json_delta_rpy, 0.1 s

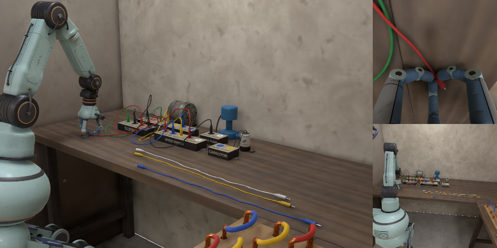R 327 92 -2, -6 9 -99, -90 44 9, 7, tips 0 -11 130, 13 7 131, -10 1 130. Base. Camera -757 -1470 560, 72 64 -26, 67 -75 -1

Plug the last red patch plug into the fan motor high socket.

{"arm": {"grip": 0.00, "thumb": {"thumb_x": 0.0, "thumb_y": 1.8, "thumb_z": -0.3}}}
